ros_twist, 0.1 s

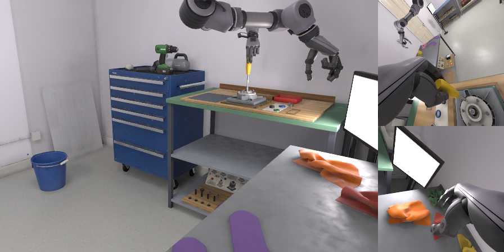R 380 -400 1120, 0 0 -100, 98 -18 0, 53, tips 15 13 124, 24 81 125, 5 81 126, -11 40 66, -27 38 59. L 412 377 1114, 4 -4 -100, 36 93 -2, 18, tips 15 -28 124, 22 -63 126, 5 -59 125, -12 -43 56, -28 -40 51. Base. Camera -215 -1330 1243, 15 95 -29, 99 -15 1

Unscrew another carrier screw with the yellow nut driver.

right_twist: {linear: {x: 0.000, y: 0.000, z: 0.000}, angular: {x: 0.00, y: 0.00, z: 0.00}}
right_gripper: {position: 0.053}
right_thumb: {thumb_x: 0.000, thumb_y: 0.000, thumb_z: 0.000}
right_index: {index_x: 0.000, index_y: 0.000, index_z: 0.000}
right_middle: {middle_x: 0.000, middle_y: 0.000, middle_z: 0.000}
right_ring: {ring_x: 0.000, ring_y: 0.000, ring_z: 0.000}
right_little: {little_x: 0.000, little_y: 0.000, little_z: 0.000}
left_twist: {linear: {x: 0.000, y: -0.003, z: -0.013}, angular: {x: -0.11, y: 0.05, z: 0.00}}
left_gripper: {position: 0.004}
left_thumb: {thumb_x: 0.000, thumb_y: 0.000, thumb_z: 0.000}
left_index: {index_x: 0.000, index_y: 0.000, index_z: 0.000}
left_middle: {middle_x: 0.000, middle_y: 0.000, middle_z: 0.000}
left_ring: {ring_x: 0.000, ring_y: 0.000, ring_z: 0.000}
left_little: {little_x: 0.000, little_y: 0.000, little_z: 0.000}
cmd_vel: {linear: {x: 0.000, y: 0.000}, angular: {z: 0.00}}
